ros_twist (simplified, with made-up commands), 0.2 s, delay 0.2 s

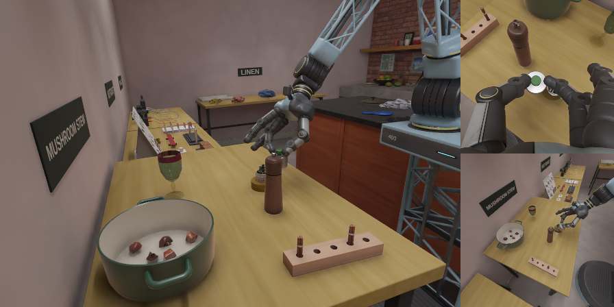R 660 39 139, 55 41 -73, 60 -80 0, 22, tips 0 -23 176, 30 97 175, 0 22 179, -30 105 172. Camera 960 740 384, -20 -93 -32, -97 23 -5

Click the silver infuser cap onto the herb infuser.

twist: {linear: {x: 0.047, y: -0.037, z: -0.022}, angular: {x: 0.01, y: 0.03, z: 0.05}}
gripper: {position: 0.008}
thumb: {thumb_x: 0.000, thumb_y: 0.000, thumb_z: 0.000}
index: {index_x: 0.000, index_y: 0.000, index_z: 0.000}
middle: {middle_x: 0.000, middle_y: 0.000, middle_z: 0.000}
ring: {ring_x: 0.000, ring_y: -0.009, ring_z: 0.004}
